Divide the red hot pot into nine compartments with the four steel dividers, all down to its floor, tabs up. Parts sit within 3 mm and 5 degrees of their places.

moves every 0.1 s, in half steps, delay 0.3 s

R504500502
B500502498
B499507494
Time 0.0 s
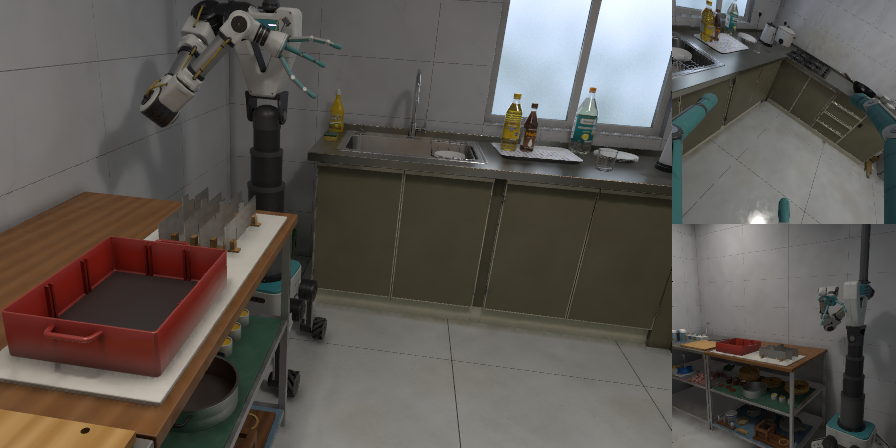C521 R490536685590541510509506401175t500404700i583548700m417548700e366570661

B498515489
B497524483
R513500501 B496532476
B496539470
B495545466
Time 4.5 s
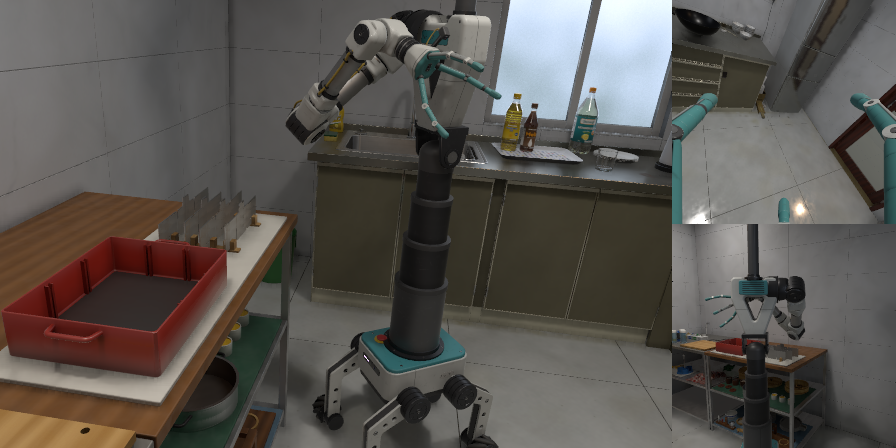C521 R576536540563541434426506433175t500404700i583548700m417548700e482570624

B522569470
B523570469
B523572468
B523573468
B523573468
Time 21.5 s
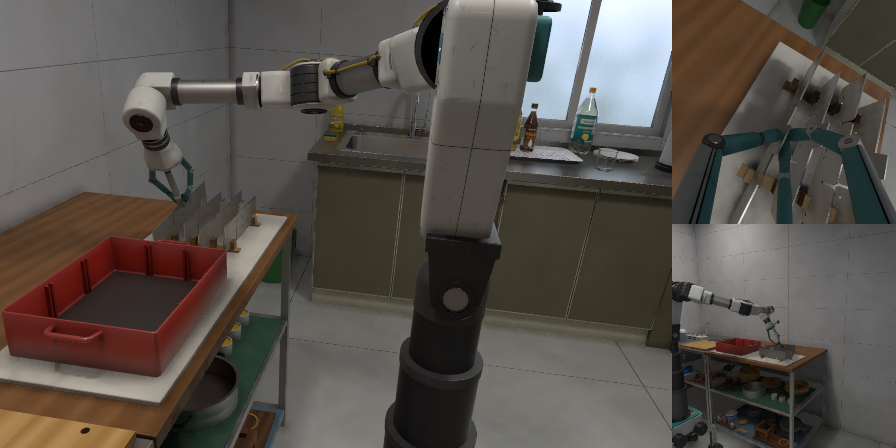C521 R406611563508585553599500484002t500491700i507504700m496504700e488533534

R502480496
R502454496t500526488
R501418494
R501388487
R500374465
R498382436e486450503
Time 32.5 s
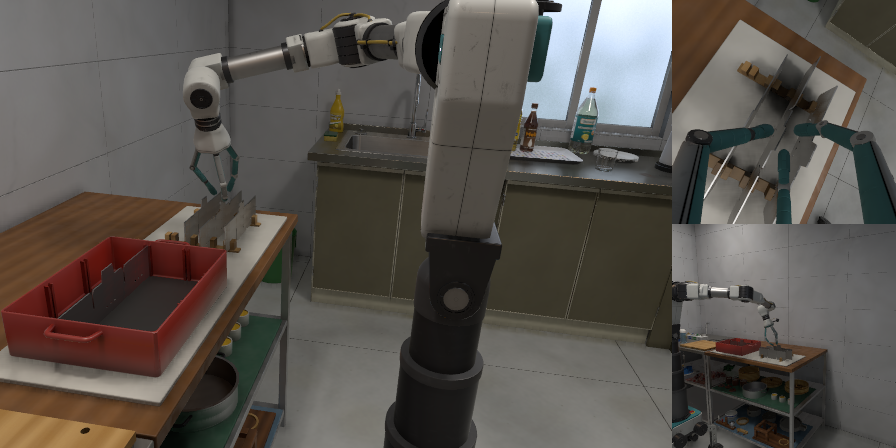C521 R431606568506592539599500486028t500480699i517510699m483510699e510508551

R502526496i496498500m504498500
R502514496t500505500i496498500m504498500
Rt500505500i496498500m504497500
Ri496498500m504497500
Rt500505500i496498500m504497500
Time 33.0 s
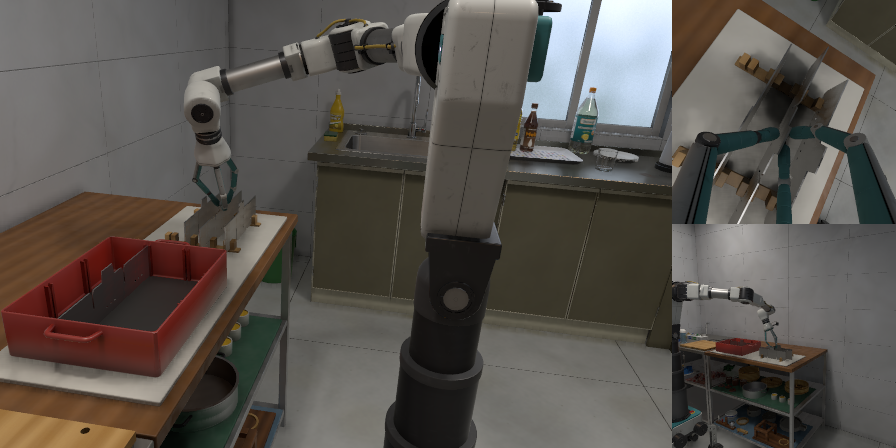C521 R431614568506592540599500486012t500488699i511506699m489506699e509511550

Rt500505500i496497500m504498500
Rt500499500i496497500m505497500
Rt500499500i500499500
Rt500512495i488492494m511492494
Rt500523491i476486487m523486487
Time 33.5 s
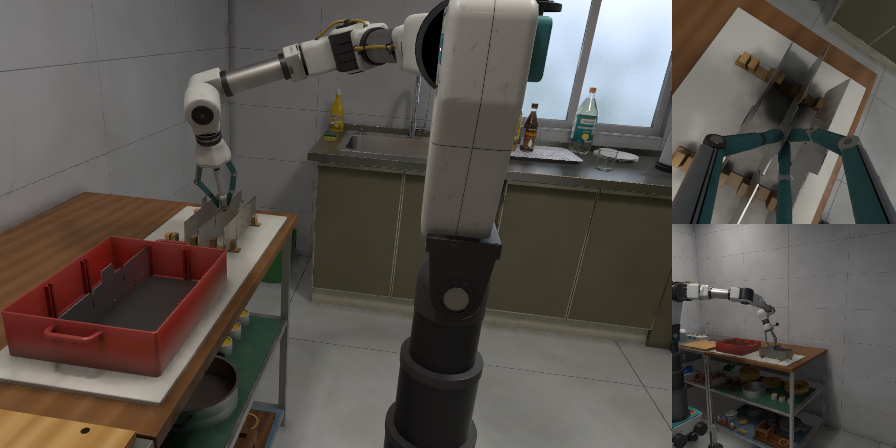C521 R431614568506592540599500486003t500492700i506504700m494505700e509511550

Rt500530486i467481480m532481480
Rt500527487i468481481
R502482496
R502456496t500526488
R502420496
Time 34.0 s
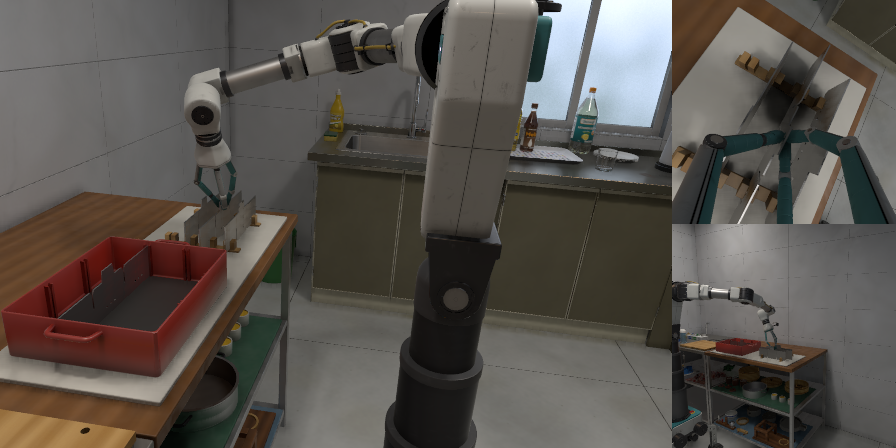C521 R431614568506592540599500486000t500495698i504504699m497504699e509511550

R501388492
R501372477
R497372451503500499500e500456500
R494396419e482460492
R489426390505500498500
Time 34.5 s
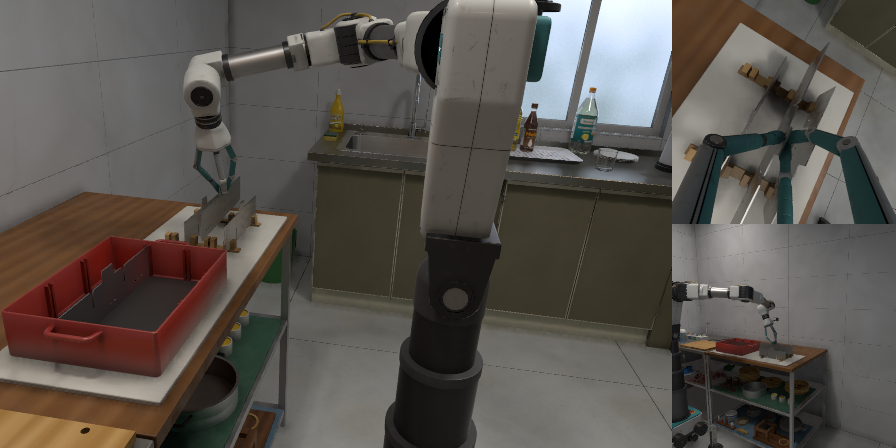C521 R431599567505592540599501486000t500495698i504504699m497504699e512506552

R491460396
R495480432
R499490471
hold
hold
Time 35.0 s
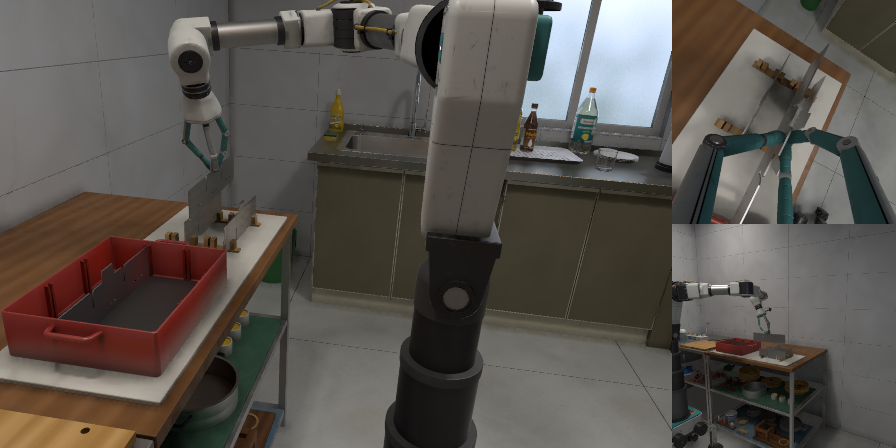C521 R429584549506591542599500486000t500495698i504504699m497504699e507500550

hold
R498496455
R492496414502502501500
R487496374
R484494362503502499500
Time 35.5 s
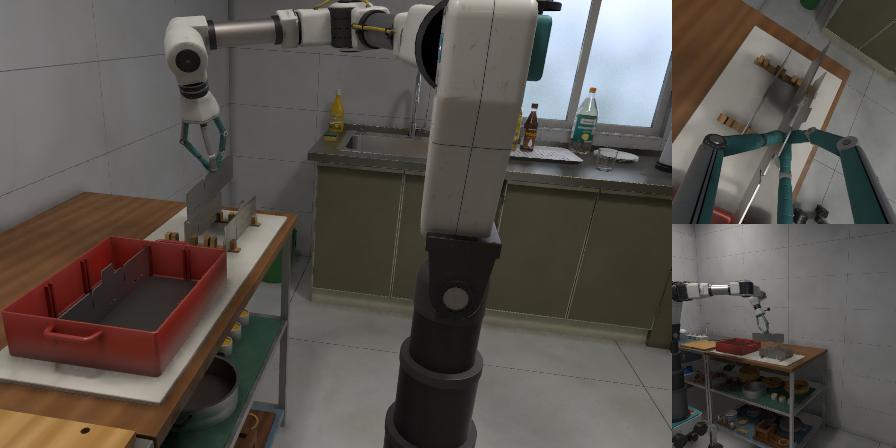C521 R429584548506591542599500486000t500495698i504504699m497504699e506500549

R486494357503500499500e422498453
R488494357503500499500e420500448
R488496357503500499500e419500441
R487498359503502499500e416504433
R485496358503502499500
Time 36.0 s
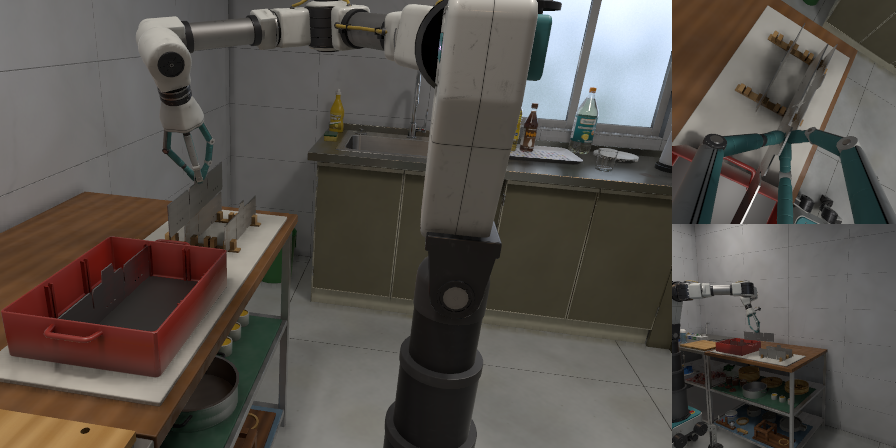C521 R426584520506590544599500485000t500495698i504504699m497504699e491500540

R485496358503502499500
R486494357
R488496357503500499500
R487498359
R487504364502500501500
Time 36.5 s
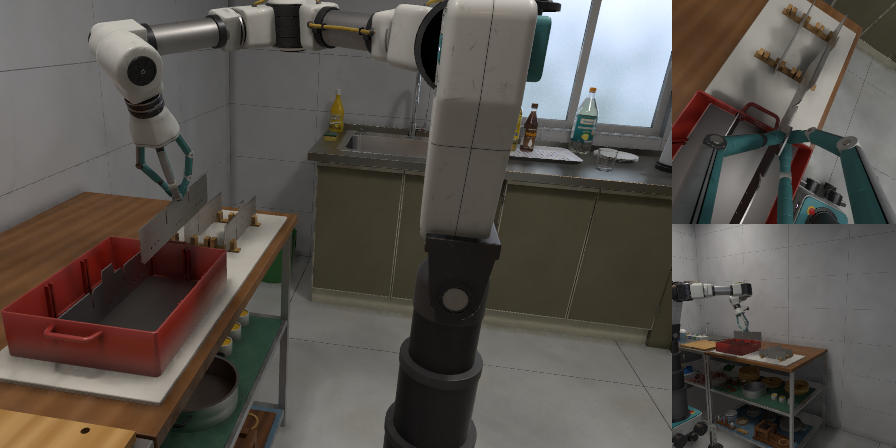C521 R423584490508589545599500484000t500495698i504504699m497504699e473501524

R489514384
R495524413
R498520449
R500510476500500500500
hold
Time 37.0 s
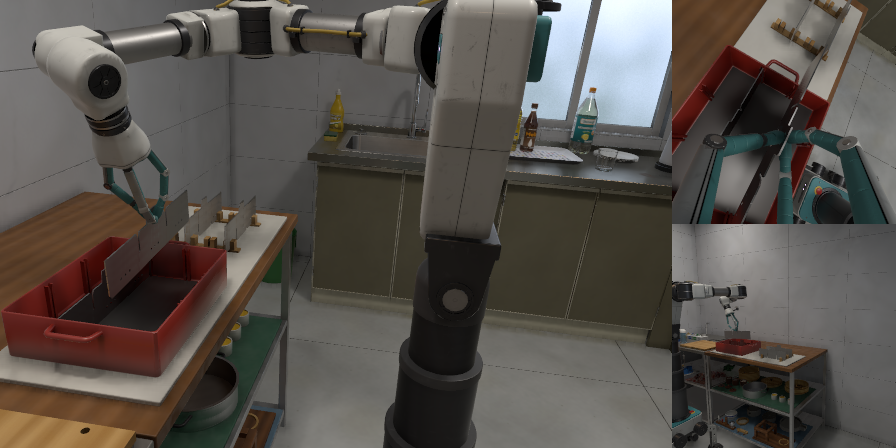C521 R420587464508588547599500484000t500495698i504504699m497504699e460505504

hold
R503496499
hold
hold
R502508496503500499500
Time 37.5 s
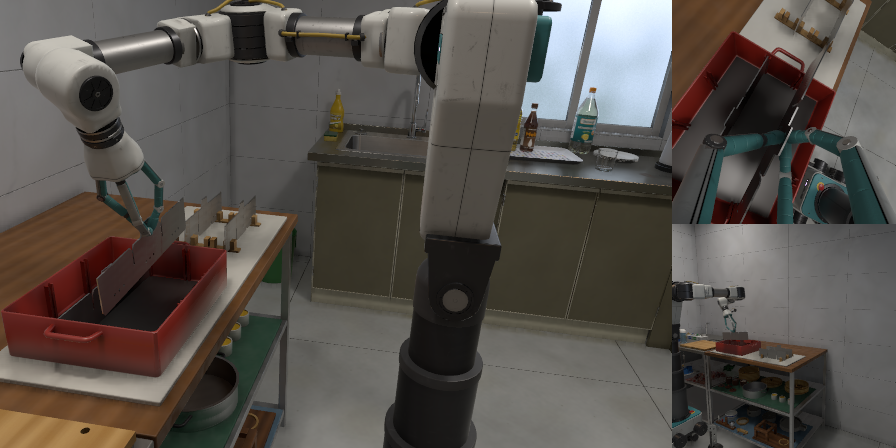C521 R420588461508588546599499484000t500495698i504504699m497504699e459506502

R502518496505500498500e491500481
R502528495e490498478
R502526495e495498487
R501520492e497500492
R501514492497500503500
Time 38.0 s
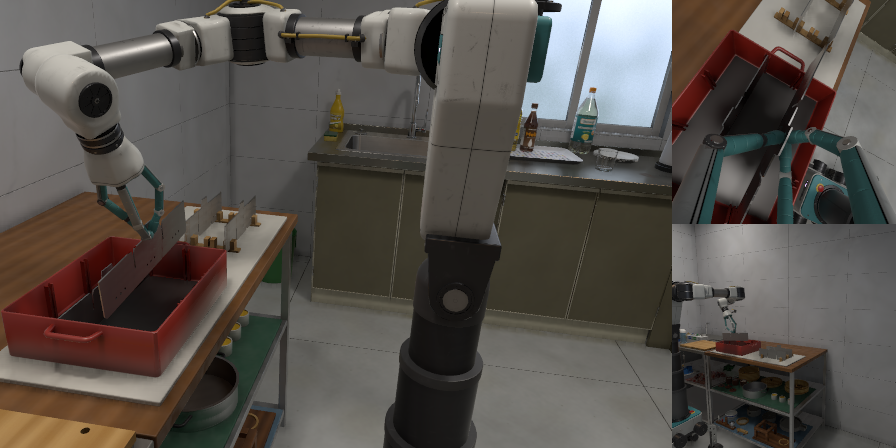C521 R420591461509587548599499484000t500495698i504504699m497504699e458506500

R501512494492500503500
R502510501488500503500
R504516506486500503500
R505520509486500503500
R503528508
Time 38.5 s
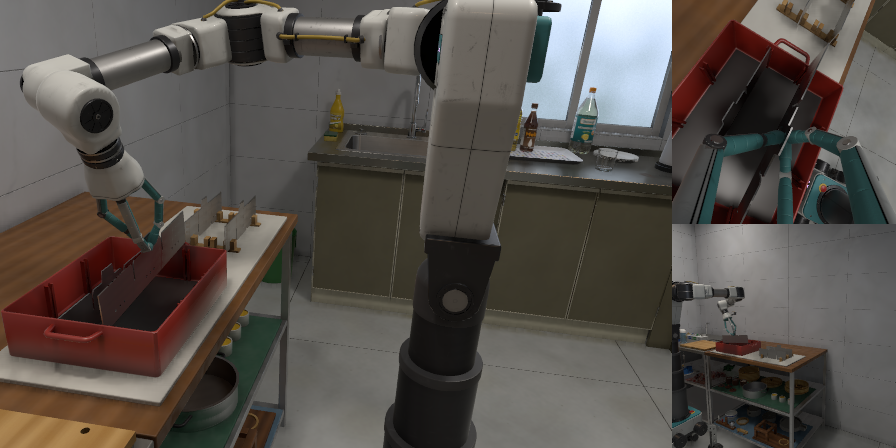C521 R420596460508589545599499484000t500495698i504504699m497504699e459507501

R502532505
R502538501
R503542499
R503544497500500500500
R503542499
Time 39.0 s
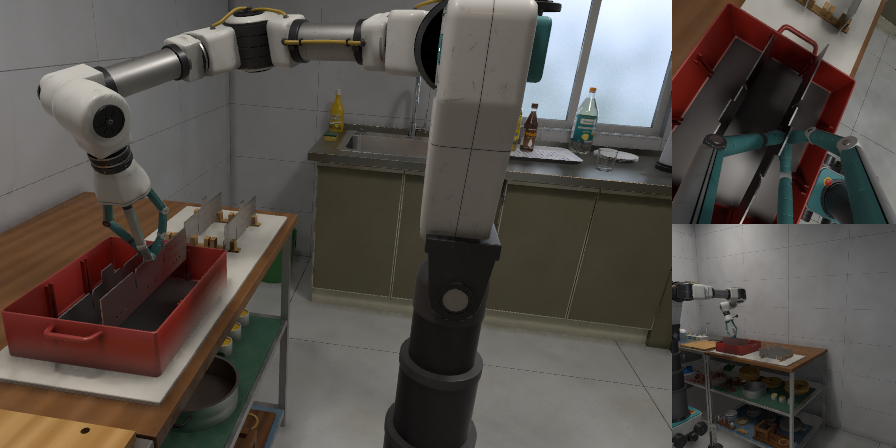C521 R420603462507592539599499484000t500495698i504504699m497504699e461511505

R502538501
R503532499
R502520496
R502514496
hold
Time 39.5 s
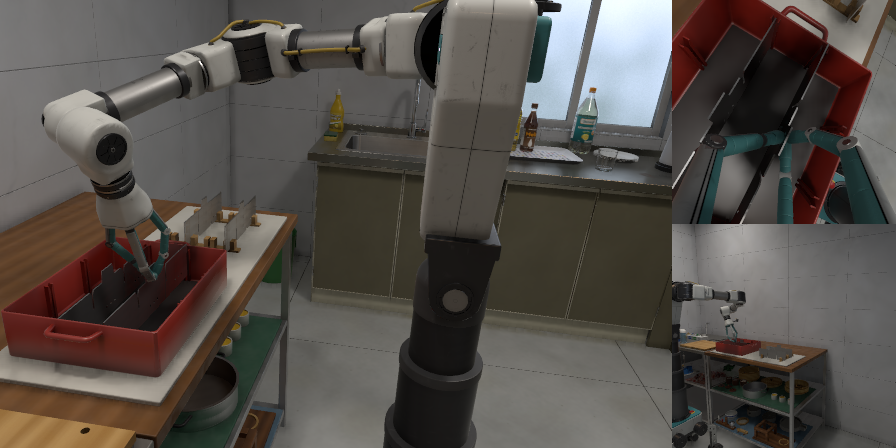C521 R420612462507592539599499484000t500495698i504504699m497504699e461516504

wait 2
Rt500513495i484490492m516490492
Rt500501500i500500501m500500501
R503494499t500499500i501500500m499500500
R503490499t500499500i501500500m499500500
R502474501t500499499i501500499m499500499
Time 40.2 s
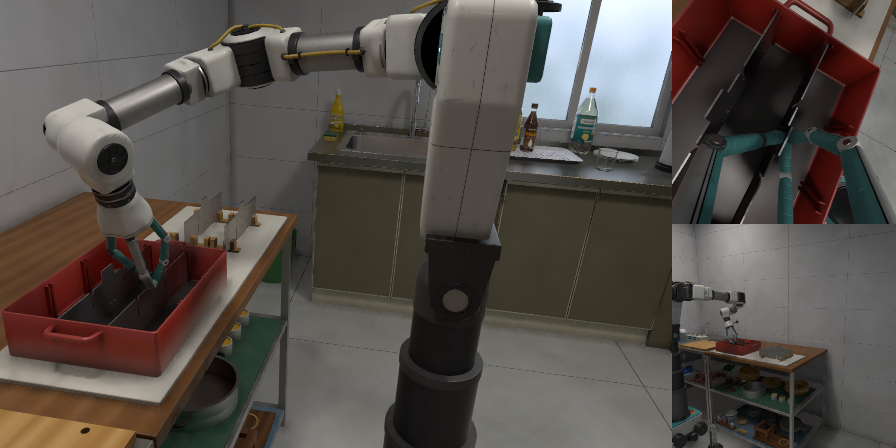C521 R420614462507592539599499484000t500494699i505505699m496505700e461517503

R501454503t500498499i502501499m498501499
R501428518t500491500i508504500m491504500
R501414538t500486501i512506500m486506500
R502420571t500490501i510504501m490504500
R501438597m495502500
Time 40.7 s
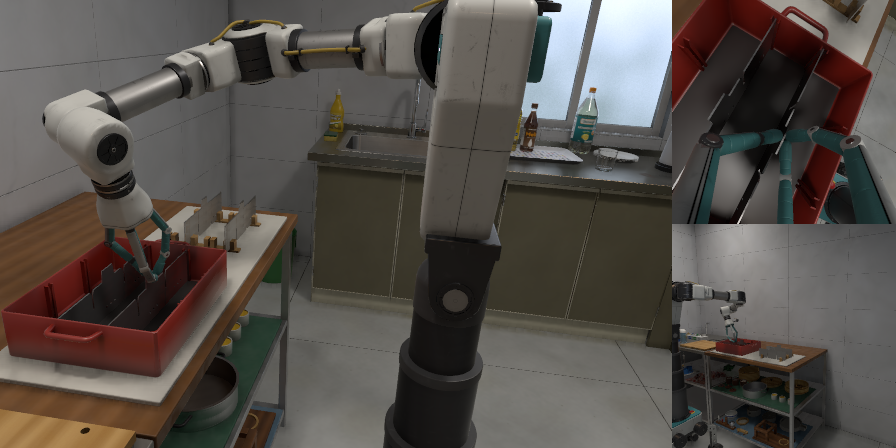C521 R420608463507592539599499484008t500489698i508506699m492506699e461513505

R503464619
R501480627
R502492630503500499500
R500494629e558488567
R500496629e560488563
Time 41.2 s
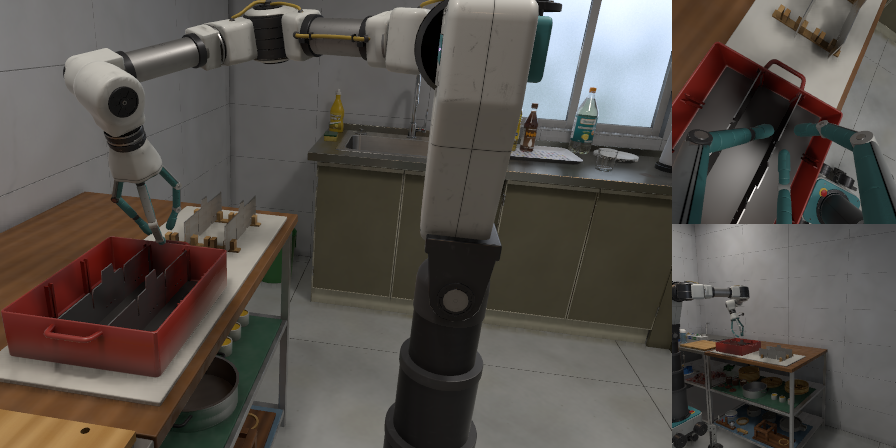C521 R420596483507592539599499484029t500479699i518510700m482511699e470506521

R500496629502498501500e559488559
R502496630
R502496630
R500494629502500501500
R500494629
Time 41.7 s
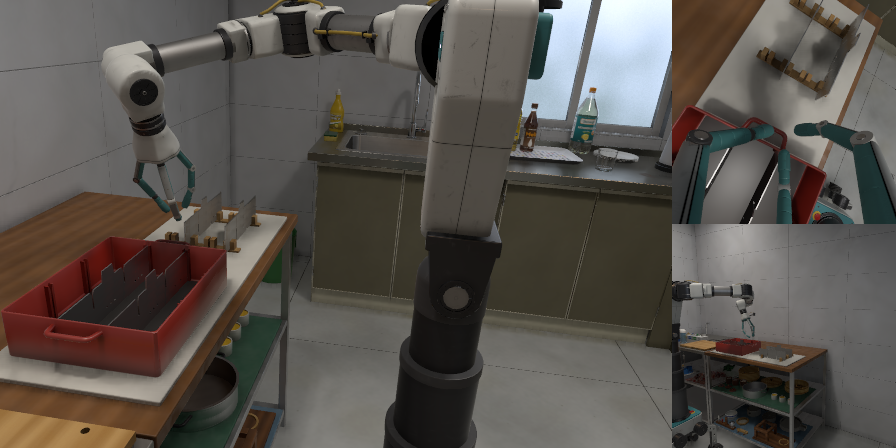C521 R420596512507591540599499484029t500479699i518510700m482511699e483503534

R500494629
R502494630
R502494630504498502500
R503498628
R501510623
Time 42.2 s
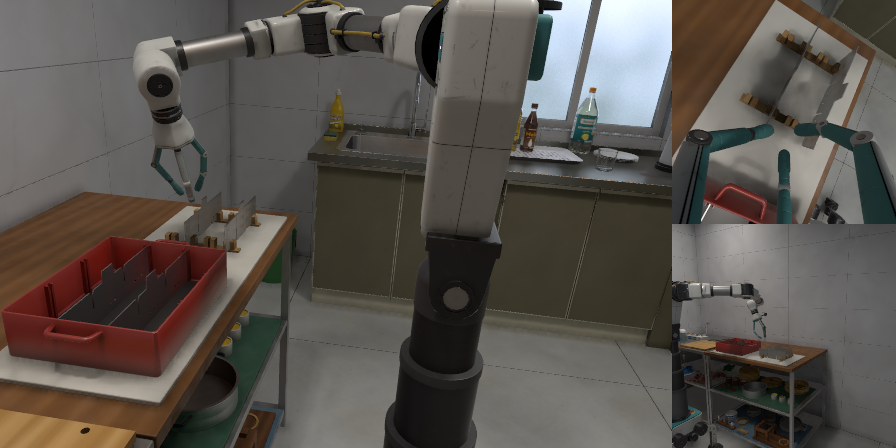C521 R419595540507591540599499484029t500479699i518510700m482511699e494503543

R501526614
R502544586e504518502
R502552555
R501540522
R502520505
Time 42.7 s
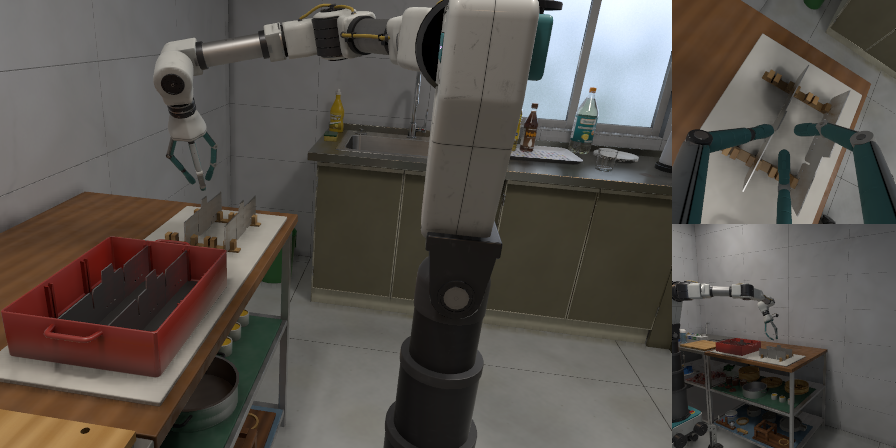C521 R419599566507591541599500485029t500479699i518510700m482511699e499506546

hold
hold
hold
hold
R501516498t500504500i495498500m504498500
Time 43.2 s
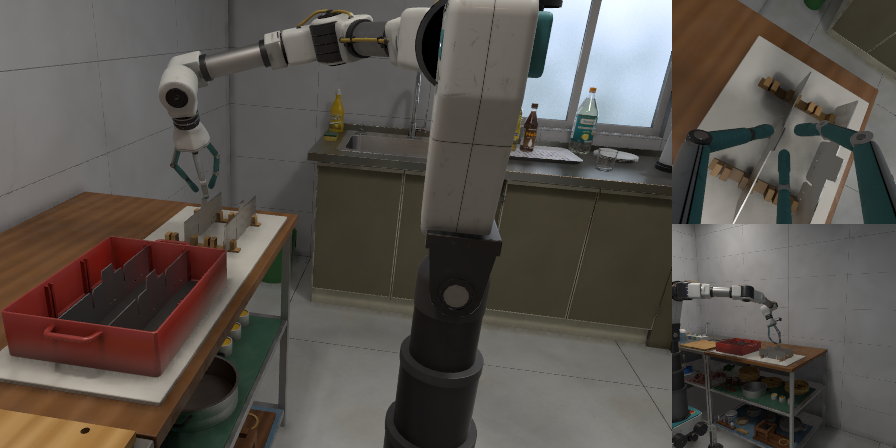C521 R419605569506591542599500485029t500479699i518510700m482511699e499507545

R503534497
R503546497t500504500i495497500m504498500
R502540496t500504500i496497500m504497500
R502526496t500504500i496497500
R502514496t500504500i495497500m504497500
Rt500504500i495497500m504498500
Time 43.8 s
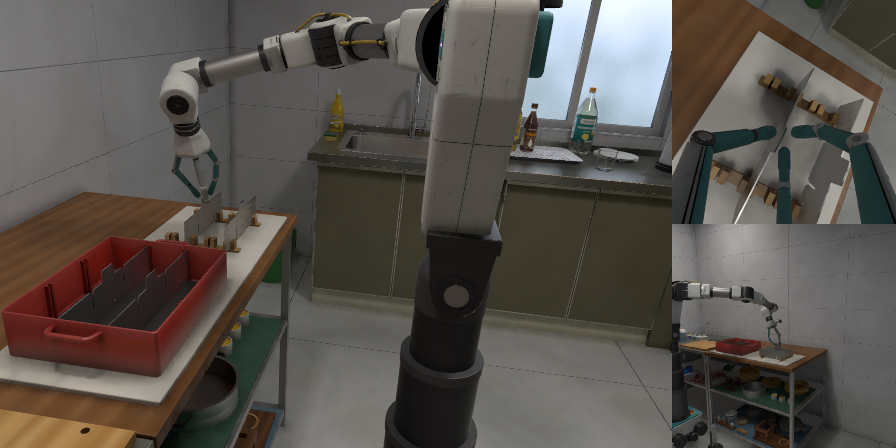C521 R419611569506591542599500485020t500483699i513508700m486509699e497510544

Rt500504500i495497500m504498500
Rt500504500i495497500m504498500
Rt500504500i495497500m504498500
Rt500499500i499500500m504498500
Rt500499500i500500499m504497500
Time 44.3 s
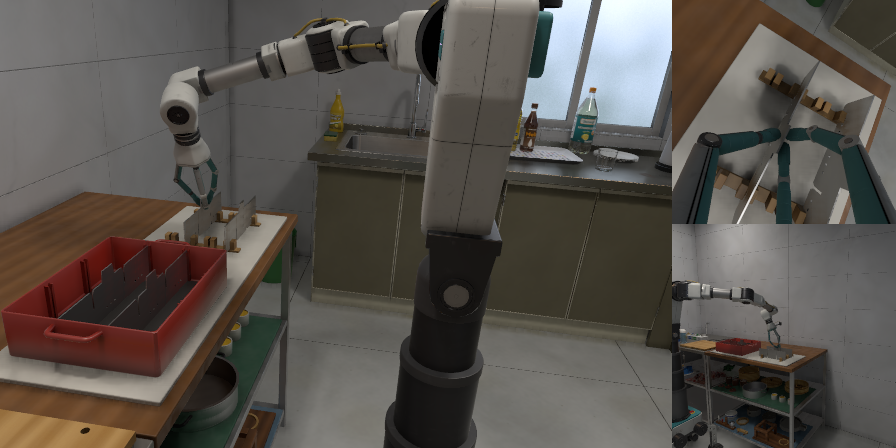C521 R419614569506591542599500485005t500490699i506504700m492505699e497511544

Rt500506498i492495496m506496497
Rt500517494i479488490m518490491
Rt500526489i468482483m529484483
Rt500527488i465480480m532482481
R501482498t500526488i466480480
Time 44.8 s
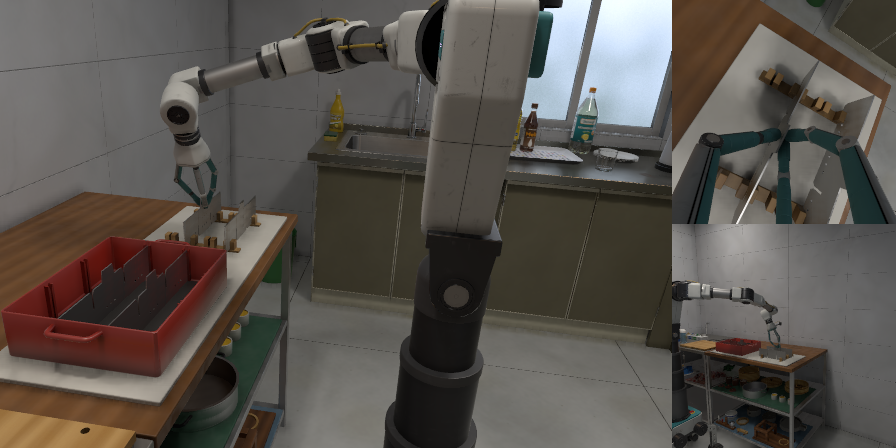C521 R419614569506591542599500485001t500491699i505503699m495503699e497511544

R502456496
R502424496
R503394493
R502378481500494500500
R503380464500486500500
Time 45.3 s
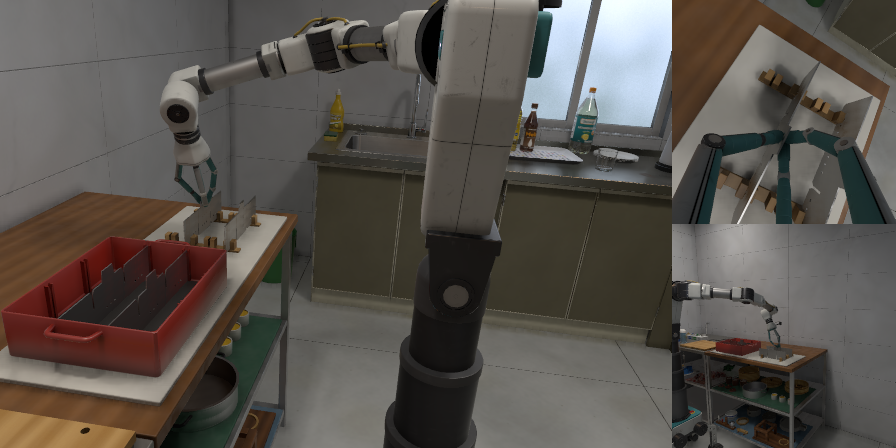C521 R419611569506591542599500485000t500493698i503502699m496502699e498509545

R501400444502474501500
R502426426504466502500
R502452431504466502500
R501474452
hold
